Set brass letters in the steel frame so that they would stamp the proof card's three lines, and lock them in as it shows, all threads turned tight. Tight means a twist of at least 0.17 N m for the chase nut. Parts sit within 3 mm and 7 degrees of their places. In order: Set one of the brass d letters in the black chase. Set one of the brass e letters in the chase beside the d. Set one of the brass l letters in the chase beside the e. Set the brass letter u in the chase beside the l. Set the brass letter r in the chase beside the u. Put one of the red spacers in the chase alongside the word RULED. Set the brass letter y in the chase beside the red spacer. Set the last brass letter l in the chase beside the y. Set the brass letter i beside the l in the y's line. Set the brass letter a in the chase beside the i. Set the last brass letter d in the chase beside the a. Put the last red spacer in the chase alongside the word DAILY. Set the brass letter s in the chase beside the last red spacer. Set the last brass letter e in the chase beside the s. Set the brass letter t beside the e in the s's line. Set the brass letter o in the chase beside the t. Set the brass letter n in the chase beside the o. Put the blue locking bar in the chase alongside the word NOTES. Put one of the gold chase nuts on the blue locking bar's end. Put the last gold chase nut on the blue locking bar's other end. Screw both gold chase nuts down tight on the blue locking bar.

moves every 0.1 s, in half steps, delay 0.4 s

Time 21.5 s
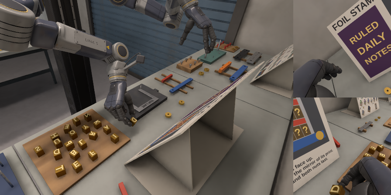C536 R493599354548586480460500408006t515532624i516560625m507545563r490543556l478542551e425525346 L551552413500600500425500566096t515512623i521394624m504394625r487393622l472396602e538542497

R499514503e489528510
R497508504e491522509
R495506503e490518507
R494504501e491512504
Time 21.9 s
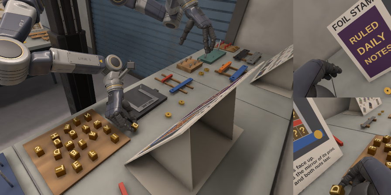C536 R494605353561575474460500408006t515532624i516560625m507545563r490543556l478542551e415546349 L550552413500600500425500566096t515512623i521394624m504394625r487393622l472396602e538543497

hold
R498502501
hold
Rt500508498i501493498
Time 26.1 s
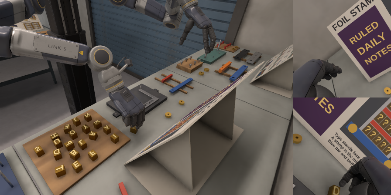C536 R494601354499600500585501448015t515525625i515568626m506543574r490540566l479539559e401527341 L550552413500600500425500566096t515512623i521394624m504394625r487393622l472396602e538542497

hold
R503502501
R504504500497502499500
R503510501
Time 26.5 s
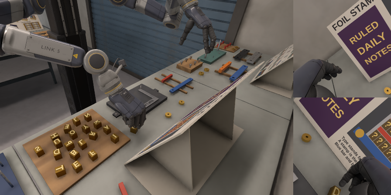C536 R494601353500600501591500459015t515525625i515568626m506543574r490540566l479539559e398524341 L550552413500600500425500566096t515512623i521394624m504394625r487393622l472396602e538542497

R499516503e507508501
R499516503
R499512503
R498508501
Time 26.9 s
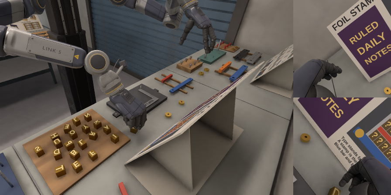C536 R495602353500600500591500458015t515525625i515568626m506543574r490540566l479539559e399525341 L550552413500600500425500566096t515512623i521394624m504394625r487393622l472396602e538542497

hold
hold
hold
Rt500504499i500496499
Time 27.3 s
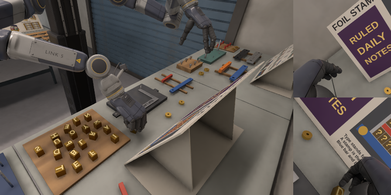C536 R495605353500600500591500458015t515525625i515568626m506543574r490540566l479539559e400527341 L550552413500600500425500566096t515512623i521394624m504394625r487393622l472396602e538542497

Rt501509498i501492498m500500498r500500499l500500499
Rt500503499i500498499m499500500r500500501l500500501
Rt500505499i500496499m500500499r500500499l500500499
Rt500507498i501493498m500500497r500500497l501500497
Rl501501497
R498488501m500500497r500500497l501501497
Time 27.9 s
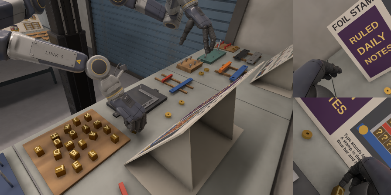C536 R495606353500600500591500458010t515529624i515564625m506543574r490540566l479539559e400527341 L550552413500600500425500566096t515512623i521394624m504394625r487393622l472396602e538542497

R498468501t501506499m500500497r500500497l501501498
R500458504500492500500m500500497l500500498
R501460511500478500500m500500497r500500497l500500498
R502464519500460500500e503446496
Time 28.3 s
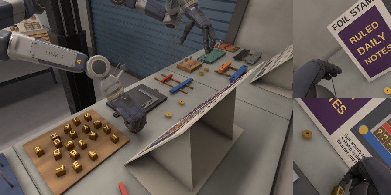C536 R495606353500600500591500458008t515530624i515563625m506544571r490540563l479539557e400527341 L550552413500600500425500566096t515512623i521394624m504394625r487393622l472396602e538542497

R505470529500446500500t501507498m500500497r500501497l500501498
R509478533500440500500
R510486535500440500500e512484501
R511488532500440500500m500501498r500501499l500501499
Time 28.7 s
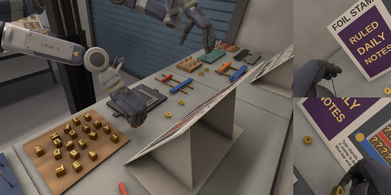C536 R495598354500600500594500465008t515530624i515563624m507544567r490540560l479540554e399521341 L550552413500600500425500566096t515512623i521394624m504394625r487393622l472396602e538542497

R510490535500436500500e502570499
R510492540502428499500e513600505
R509496542502420499500t500507499r499501499
R510498546499414498500
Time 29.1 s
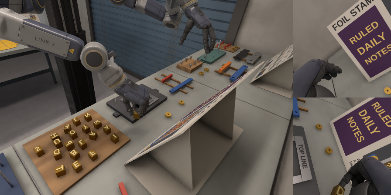C536 R497594361500600500600500507008t515530624i515563625m507544565r490541557l479541552e401512341 L550552413500600500425500566096t515512623i521394624m504394625r487393622l472396602e538543497

R513498547499410498500e581528517
R513498547500408500500e597512523
R512498545498408501500e607504531
R512500545498408501500e610498541
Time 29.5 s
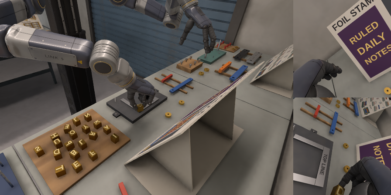C536 R500592369500600501583500556009t515530624i515563625m507545563r490542557l478542551e404529342 L550551413500600500425500566096t515512623i521394624m504394625r487393622l472396602e538542497

R511498548500408500500e608494551
R513498551500408500500e611484563
R513500551500410500500e605480573
R513504551500418500500e594484578
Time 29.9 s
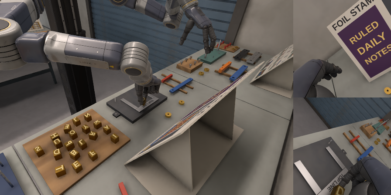C536 R503592379500600501528500596009t515530624i515563625m507545563r490542556l478542551e423533347 L551552413500600500425500566096t515512623i521394624m504394625r487393622l472396602e538543497

R510508546497430499500e576488573
R507512534497448499500
R502512519500466500500
R499508507500484500500
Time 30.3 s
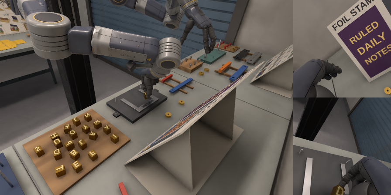C536 R506592389500600501461499592009t515530624i515563625m507545563r490542556l478542551e446530359 L551552413500600500425500566096t515512623i521394624m504394625r487393622l472396602e538542497

hold
hold
hold
hold
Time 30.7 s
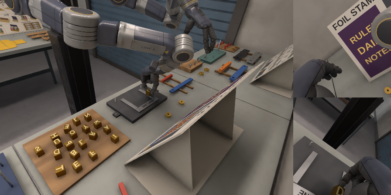C536 R508595397499600500427499569009t515530624i515563625m507545563r490542556l478542551e457529372 L551552414500600500425500566096t515512623i521394624m504394625r487393622l472396602e538543497

R494508501
R494520501499498498500
R496524500
R496520500
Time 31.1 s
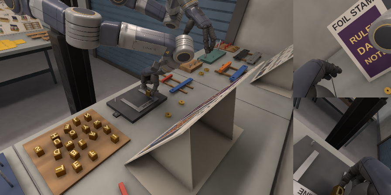C536 R508595397500600500426500567009t515530624i515563625m507545563r490542556l478542551e458529372 L551552413500600500425500566096t515512623i521394624m504394625r487393622l472396602e538542497

R496516502
R498510501
R503504501
R503500501
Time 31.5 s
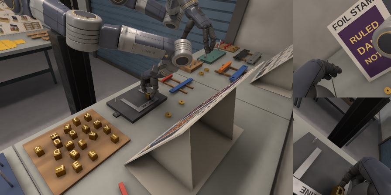C536 R508599397500600500426500567009t515530624i515563625m507545563r490542556l478542551e458531373 L551552413500600500425500566096t515512623i521394624m504394625r487393622l472396602e538543497

R501500502
hold
hold
hold
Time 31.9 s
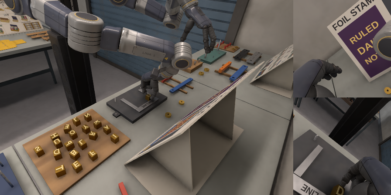C536 R509601398500600500426500567008t516531624i515563625m507545563r490542556l478542551e458532374 L550552413500600500425500566096t515512623i521394624m504394625r487393622l472396602e538543497

Rt500503499i501496499
Rt501500500i500499500
Rt500498500i500501500
Rt500497500i500503500
Ri500502500
hold
R496490500i500499500
R496470500i500498500
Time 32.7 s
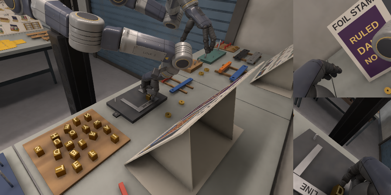C536 R509601398500600500426500567011t516529624i515565625m507545563r490542556l478542551e459532375 L551552413500600500425500566096t515512623i521394624m504394625r487393622l472396602e538543497

R492458493500508500500t500497500i500499500m500499504r500499502l500499502
R483462482500520500500i500501500m500500506r500499504l500499503e473482462
R469472457502538499500i500502500m500497505e448490436
R455484433502558499500m500500506r500499506l501499505e414498415
R446492417502576499500m500500505e391504408
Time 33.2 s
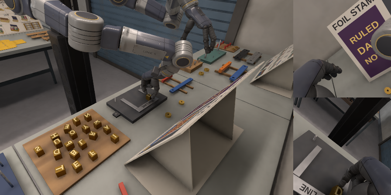C536 R509599398500600500426500567012t516528624i515566625m507545563r490542556l478542551e458531374 L551552413500600500425500566096t515512623i521394624m504394625r487393622l472396602e538543497

R442496414500584500500r500499505l501499504e373512418
R444498418500588500500m499500502r500500502e368512434
R447498423502590499500e366508450
R450498426502590499500m500500501e365508466
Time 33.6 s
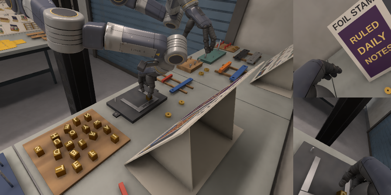C536 R504593389501600500447501585014t515525624i515567625m507542570r490541561l478540555e446529360 L551552414500600500425500566096t515512623i521394624m504394625r487393622l472396602e538542497

R451498428500590500500t499500500e373502480
R451500428500590500500r500500501e381498492
R454498429500590500500e388492502
R454498429502590499500e396486509
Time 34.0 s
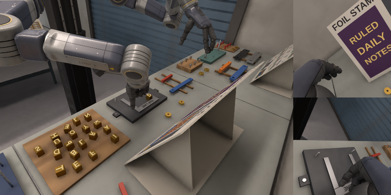C536 R492592370500600499510501600015t516525624i515567625m506543573r490540566l479539559e417530344 L550552413500600500425500566096t515512623i521394624m504394625r487393622l472396602e538542497

R454498429502590499500e405474514
R453498427500590500500e417464517
R452498425500590500500e439452515
R450500426500588500500e455440512
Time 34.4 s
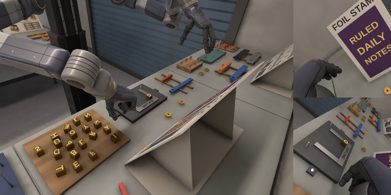C536 R482592354500600499571501571015t515525624i515567625m507543574r490540566l479539559e390530342 L550552413500600500425500566096t515512623i521394624m504394625r487393622l472396602e538542497

R450500426500584500500e472432511
R453504427500576500500e490436507
R454512431500568500500
R461518441500556500500
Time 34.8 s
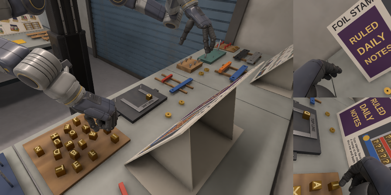C536 R471592338499600500599500510015t515525624i515567625m507543574r490540566l479539559e372522346 L550551413500600500425500566096t515512623i521394624m504394625r487393622l472396602e538542497

R475524461500540500500
R486524480500524500500
hold
R498502501498504501500
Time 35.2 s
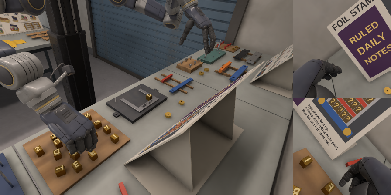C536 R461594321499600500589501454015t515525624i515567625m507543574r490540566l479539559e368510348 L550552413500600500425500566096t515512623i521394624m504394625r487393622l472396602e538543497

hold
hold
hold
hold
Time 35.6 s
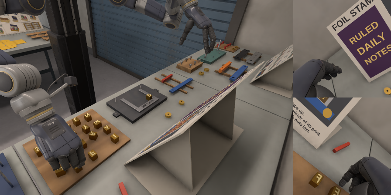C536 R457598315500600501578500437015t515525624i515567625m507543574r490540566l479539559e367513347 L550552413500600500425500566096t515512623i521394624m504394625r487393622l472396602e538543497

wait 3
R503500501500498500500
R504504498500496500500
R504512498
R501516502e509510496
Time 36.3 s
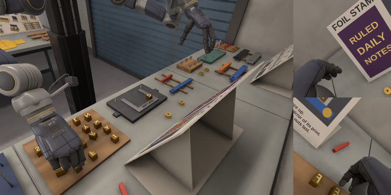C536 R457598315500600500577500437015t515525624i515567625m507543574r490540566l479539559e367513347 L550552413500600500425500566096t515512623i521394624m504394625r487393622l472396602e538543497

R499516503e507510497
R498512501e505510497
R498506501e505504497
hold
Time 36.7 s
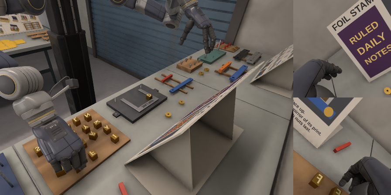C536 R458600315500600500579500438015t515525624i515567625m507543574r490540566l479539559e368514347 L550552413500600500425500566096t515512623i521394624m504394625r487393622l472396602e538543497

hold
hold
Rt500504500i499498500
Ri499497500
